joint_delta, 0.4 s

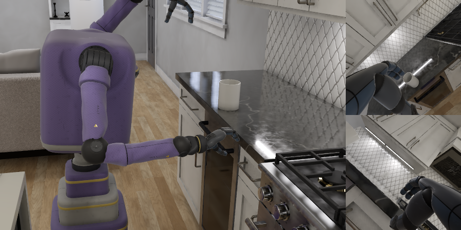R joints -8 41 6 105 71 -2 -32, 517 -415 188, 79 8 -61, 60 9 79, 53, tips 17 6 106, 26 75 107, 7 75 107. L joints 140 8 -84 86 98 -98 79, 413 -24 599, 0 0 -100, -100 0 0, 83, tips 17 11 104, 26 -92 107, 7 -92 107. Torso joints 362. Camera -6 -1653 777, 23 91 -34, 97 -23 2

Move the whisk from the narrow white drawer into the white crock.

R583513273325383806631501t500500500i500500500m500500500 L499501500501500500500500
